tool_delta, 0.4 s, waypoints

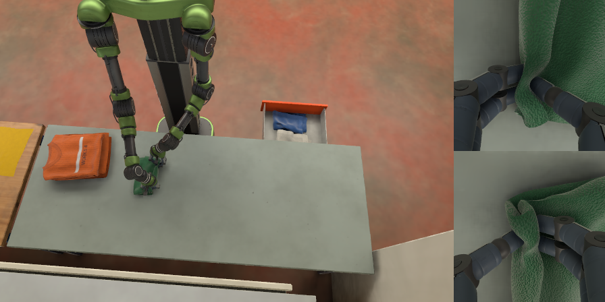R -417 1774 548, -13 99 -3, -99 -12 8, 7, tips 0 -12 142, 12 12 145, -12 12 145. L -389 1777 697, -15 95 -28, -99 -12 11, 0, tips 0 8 142, 12 -9 145, -12 -10 145. Base. Camera 2599, 1 91 40, 100 -2 0

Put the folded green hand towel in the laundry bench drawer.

R501506481502500500493t500518492i500484493m500484494 L507508480502500501499t500483491i500516493m500516492 B500500500
